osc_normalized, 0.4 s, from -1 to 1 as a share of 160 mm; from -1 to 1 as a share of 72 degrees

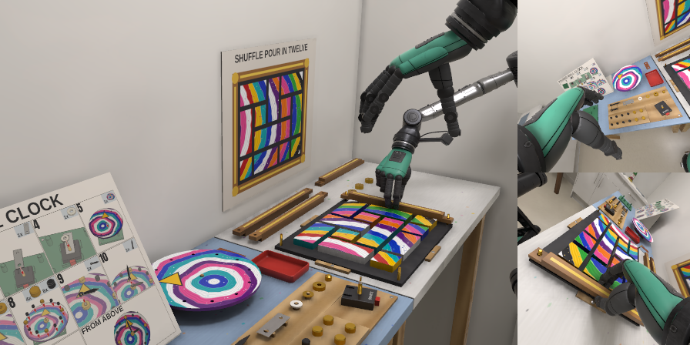R 405 -306 36, 2 2 -100, 29 96 3, 17, tips 15 31 124, 24 63 126, 7 63 125, -10 43 56, -22 42 51. L 376 308 386, 0 0 -100, -100 0 0, 96, tips 15 12 123, 21 -106 124, 4 -106 125, -13 -107 122, -28 -104 102. Base. Camera 364 1119 574, 26 -91 -32, -96 -28 1

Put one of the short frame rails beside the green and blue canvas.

[0.000, 0.000, 0.012, 0.000, 0.000, 0.000, 0.61, -0.007, -0.139, 0.044, 0.015, 0.078, 0.026, 0.006, 0.068, 0.025, 0.000, 0.000, 0.000, 0.000, 0.000, 0.000, 0.000, 0.000, 0.000, 0.000, 0.000, 0.000, -1.00, 0.000, 0.000, 0.000, 0.000, 0.000, 0.000, 0.000, 0.000, 0.000, 0.000, 0.000, 0.000, 0.000, 0.000, 0.000, 0.000, 0.000, 0.000]
